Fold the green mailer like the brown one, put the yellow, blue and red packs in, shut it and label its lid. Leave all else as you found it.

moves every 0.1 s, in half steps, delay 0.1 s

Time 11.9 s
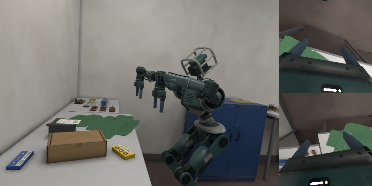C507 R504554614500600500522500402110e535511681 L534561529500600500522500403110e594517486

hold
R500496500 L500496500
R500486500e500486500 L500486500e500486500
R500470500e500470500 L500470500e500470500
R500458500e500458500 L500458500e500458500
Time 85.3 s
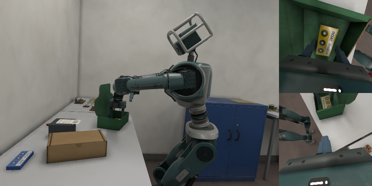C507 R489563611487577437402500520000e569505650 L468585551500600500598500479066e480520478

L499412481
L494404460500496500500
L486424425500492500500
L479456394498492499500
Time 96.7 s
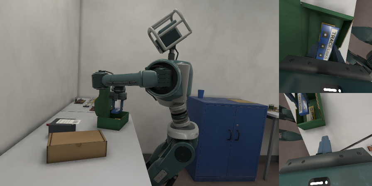C507 R458563605487577437402500520000e538504645 L468572551500600500598500479045e451516478

L500568500
L500562500
L500546500
L499530502500500500513
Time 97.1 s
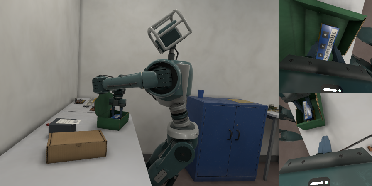C507 R458563605487577437402500520000e538504645 L468585551500600500598500479045e452522478

L500514500
hold
hold
L500496500
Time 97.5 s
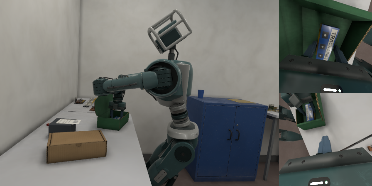C507 R459563605487577437402500520000e538504645 L468589551500600500598500479058e453524478

L500478500
L500456500
L500446500
L500442496
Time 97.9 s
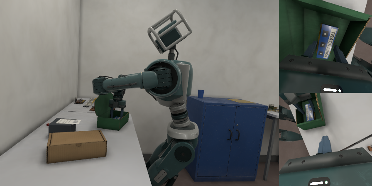C507 R458563605487577437402500520000e538504645 L468585551500600500598500479058e452522478

L499424481
L496408464
L490428429
L483460400
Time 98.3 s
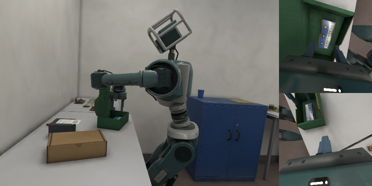C507 R458563605487577437402500520000e538504645 L467569547500600500598500479058e450514474

L478482384504492497500
L477490381508482498500
L479498382510472498500
L475500385513466498500
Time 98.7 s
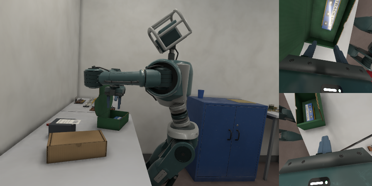C507 R458563605487577437402500520000e538504645 L463563524500600504599501485058e449512449

L467500387514464499500
L458500392513466500500
L441500401513466500500e571492379
L424498417513464500500
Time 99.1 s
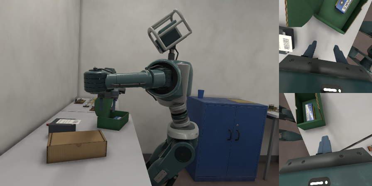C507 R458563605487577437402500520000e538504645 L457562500498599514599501510058e459513418

L404496442514464503500
L391498472513464505540
L384500502513464505540
L383502524512464507539
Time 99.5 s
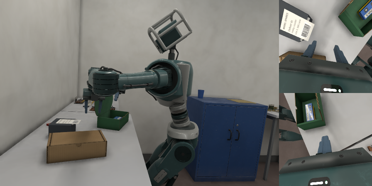C507 R459563605487577437402500520000e538504645 L438562487491597523593500536064e469512405

L385506539511464508500
L388514549513464509500e457508559
L396522560513464509500e458512566
L401526568512464511500
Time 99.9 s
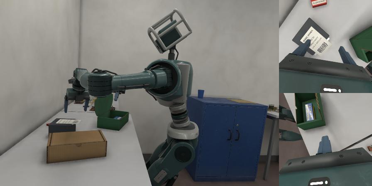C507 R458563605487577437402500520000e538504645 L413564493480594527581500559100e462514414

L409532574510464512500
L413538579510464512500
L417536580510464512500
L427534574510466512500
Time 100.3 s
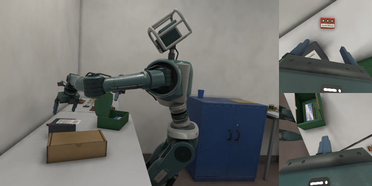C507 R459563605487577437402500520000e538504645 L393570507466590527562500578103e454519431

L453522550506478510500
L481510524
hold
hold
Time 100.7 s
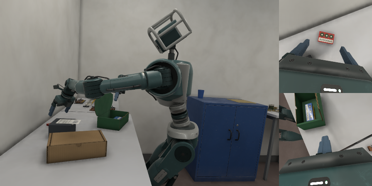C507 R458563605487577437402500520000e538504645 L382575517456587524548500588103e451522444

L501500503500500500500
L501500503
L498504504500500500496
L485528512
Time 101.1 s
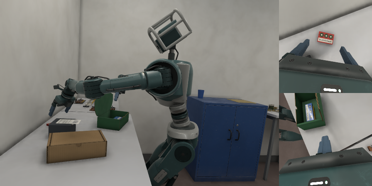C507 R458563605487577437402500520000e538504645 L382576518456587524548500588103e451522444

L469554520500498500496
L465566522
L467562519500498500496
L477554513
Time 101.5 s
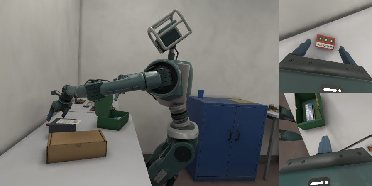C507 R458563605487577437402500520000e538504645 L376587521456587524547500588092e451526453

L487542507
L496524503
hold
hold
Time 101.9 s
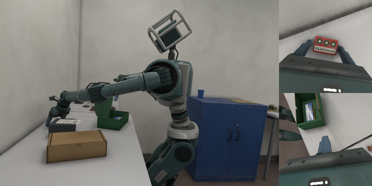C507 R458563605487577437402500520000e538504645 L374594523456587524547500588091e452530460

L498500499500500500496
L498500499
L500498500500500500496
hold
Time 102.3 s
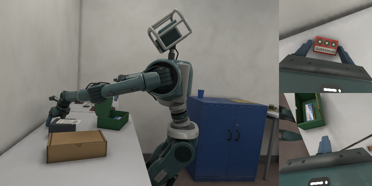C507 R458563605487577437402500520000e538504645 L373594523456587524547500588085e452530460

L500500500500500500496
hold
L500500500500500500496
L500500500
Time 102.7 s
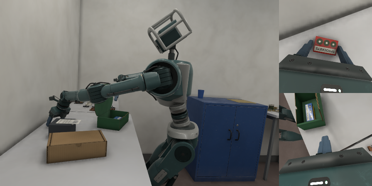C507 R458563605487577437402500520000e538504645 L373594523456587524547500588077e452530460

L500500500500500500496
hold
L500500500500500500496
hold
hold
L500500500500500500506
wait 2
L500450500
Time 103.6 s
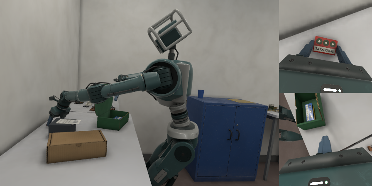C507 R458563605487577437402500520000e538504645 L373594523456587524547500588073e452530460

L504402497
L516386474500496500500
L533404447500494500500
L545430420500494500500
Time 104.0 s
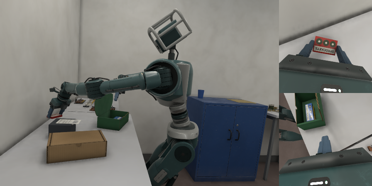C507 R459563606487577437402500520000e538504645 L375578521456587523546500589073e450523453

L554454406501494498500
L559474398501492498500
L561480397500492500500
L562484395498492499500e549482395
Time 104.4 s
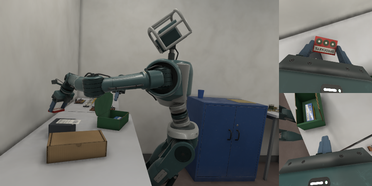C507 R458563605487577437402500520000e538504645 L386566502454586521541500591073e454518430

L557486401499494497500e551478407
L535494437499496497500e534488444
L515500476
hold
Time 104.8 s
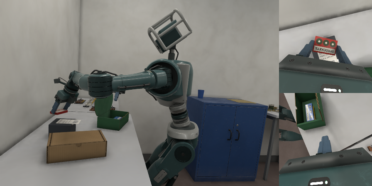C507 R459563605487577437402500520000e538504645 L397563484453586519537500593073e464515411

hold
B499499500
B494495501
B485487504
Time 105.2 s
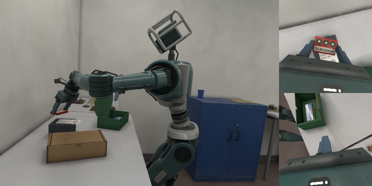C507 R459563605487577437402500520000e538504645 L397563483454587518537500593073e464515411

B476479507
B469473508
B466471508
B468472508
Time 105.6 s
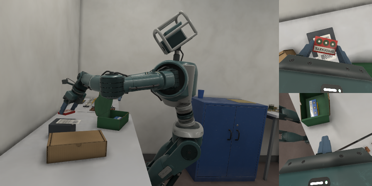C507 R468563609489577437402500518000e547504650 L408563486453587518536500593073e477515415

B474476508
B482483505
B492493502
hold
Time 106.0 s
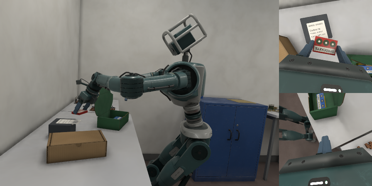C507 R480563615490577437401500516000e558504657 L423563491453587516534501594073e492515421

hold
hold
hold
hold
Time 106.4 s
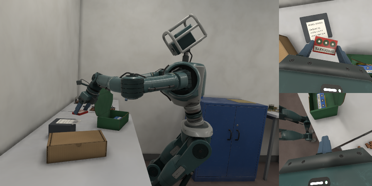C507 R479563615490577437401500516000e558504657 L423563490453587517534500594073e493515421

hold
L550502495500498500500
L600504492500494500500
L621506498500492500500
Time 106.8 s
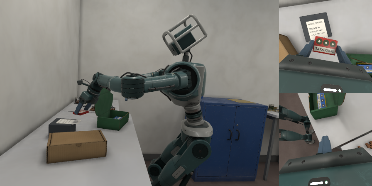C507 R479563615490577437401500516000e558504657 L426564490453587516533500594073e494515419

L614506520501492498500
L597508551499494497500
L580506581499494497500e451512558
L561506603500492500500e432514586
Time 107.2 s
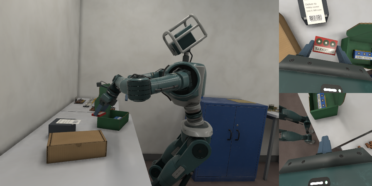C507 R480563615490577437401500516000e558504657 L450564495452586514528500596073e498517415

L546504610500492500500
L535504614501494498500
L530504615501496498500
L528506619500498500500
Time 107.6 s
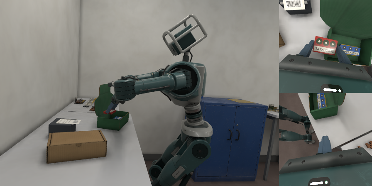C507 R480563615490577437401500516000e558504657 L460565518452587511523500597073e483520437

L527512616
L523530607e488518613
L517550593e500526595
L509568557502500501500e506530553
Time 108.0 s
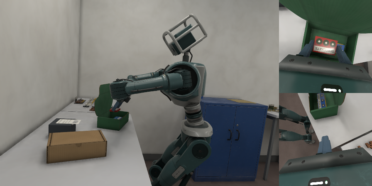C507 R480563615490577437401500516000e558504657 L465569542451587510522501598073e477524463

L503576520e510536515
L498560499
L499538497500500500514
L498518499
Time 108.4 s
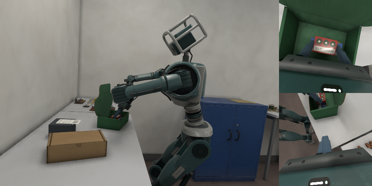C507 R480563615490577437401500516000e558504657 L466583550451586511521500598073e478531470

hold
hold
R499500493 L500494500
R496504457503502499500 L500470500
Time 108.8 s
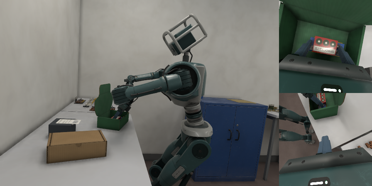C507 R480563615490577437401500516000e558504657 L466585549451586510521500598087e479532470

R491508418504502500500 L500442500
R489508397505502498500 L501426498
R490508395505502498500 L502428492500504500496
R489510397504502500500e447486481 L504444454503522504500
